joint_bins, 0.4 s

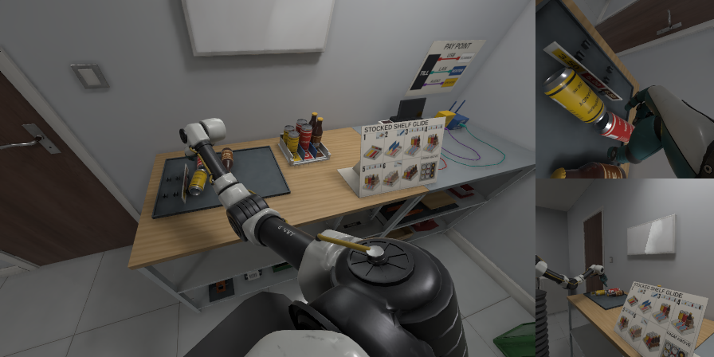R joints 53 2 65 14 -75 -58, 710 -236 119, 33 -32 -89, 66 75 -3, 46, tips 15 5 124, 15 89 125, 6 43 74, -10 41 66, -21 39 59. Torso joints 357. Base. Head -40 43. Camera 71 -56 602, 54 -47 -70, -64 -77 2

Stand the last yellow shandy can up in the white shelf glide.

133 125 113 142 127 124 122 128 128 128 128 128 128 128 128 128 128 128 128 128 128 128 128 128 128 128 128 128
